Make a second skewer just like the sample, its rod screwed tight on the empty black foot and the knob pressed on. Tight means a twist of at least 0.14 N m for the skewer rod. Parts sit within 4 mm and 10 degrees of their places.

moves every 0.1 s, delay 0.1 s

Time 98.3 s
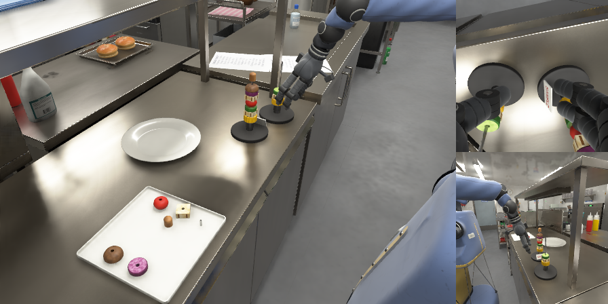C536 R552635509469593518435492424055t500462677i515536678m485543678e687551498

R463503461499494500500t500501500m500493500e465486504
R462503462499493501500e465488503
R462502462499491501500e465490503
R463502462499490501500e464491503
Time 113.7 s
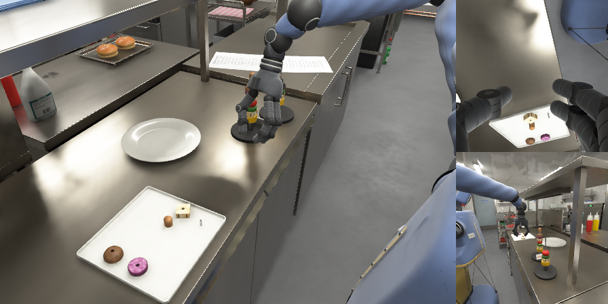C536 R514635453478591465568489428050t500463677i515535678m485535678e646542502

R471511472500489500500e456497497
R471510472500489500500e455497496
R470510472501489500500e454498494
R470510472501489500500e454499493
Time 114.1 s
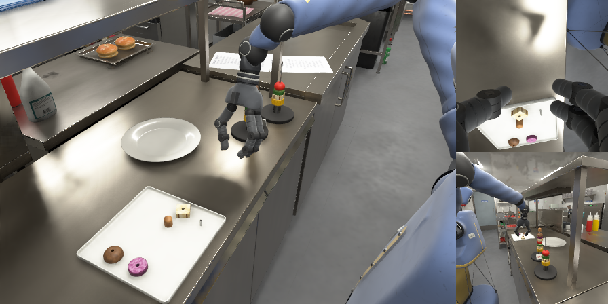C536 R503639443484591463578488439050t500463677i515535678m485535678e625539499

R470510472500489500500e454500491
R471510472500489500500e455500490
R471510472501489501500e455500487
R471510471501489501500e455500485
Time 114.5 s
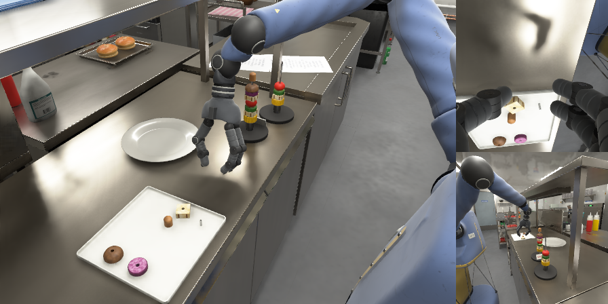C536 R490644432491592461587488453050t500463677i515535678m485535678e605538494

R471511471501489500500e454501483
R470511472501489500500e454502481
R471510473501490500500e456502480
R473509474501490500500e460503480
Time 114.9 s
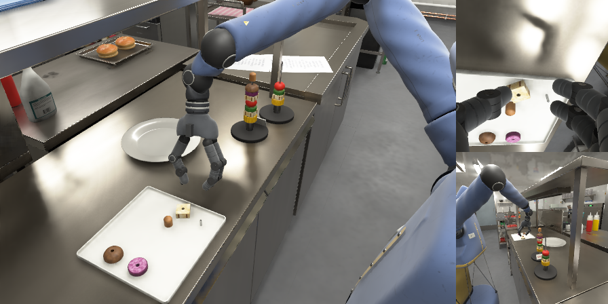C536 R477649420499592462594488467050t500463677i515535678m485535678e584538485

R478508478500492501500e468503483
R485505484500494501500e478503488
R493501492e489502494
hold
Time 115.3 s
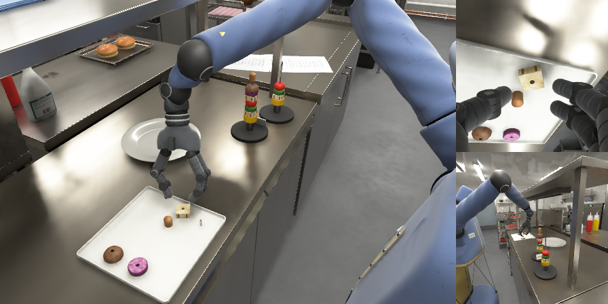C536 R470652414502593462597488477050t500463677i515535678m485535678e574538479

R500499499
hold
R500500498
R500505495
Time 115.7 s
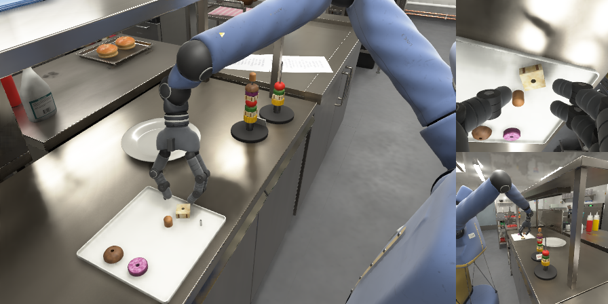C536 R470652414501593462596489476050t500463677i515535678m485535678e574538479

R501511493501499500500
R501514492
R501514492
R501512493
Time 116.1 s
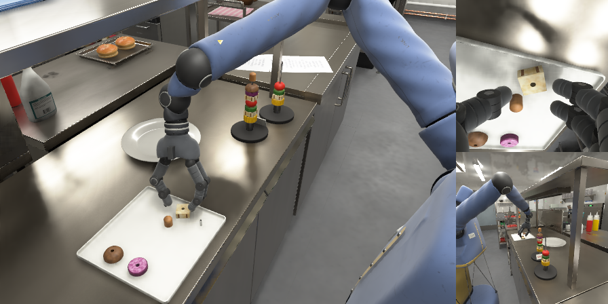C536 R471658411502593463597489477050t500463677i515535678m485535678e571541480

R500510494
R500505496
hold
hold
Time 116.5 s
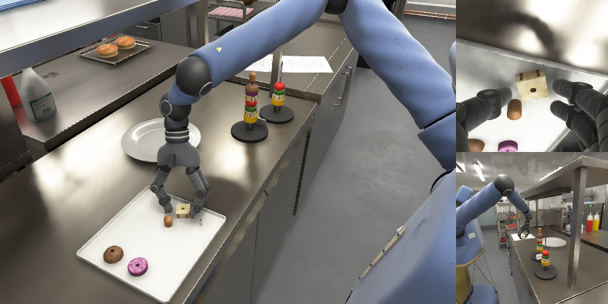C536 R471661410502593463597489477050t500463677i515535678m485535678e570543480

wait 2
Rt500503501i500498501
hold
Ri500498501
Rt500503501i500498501
Ri500498501
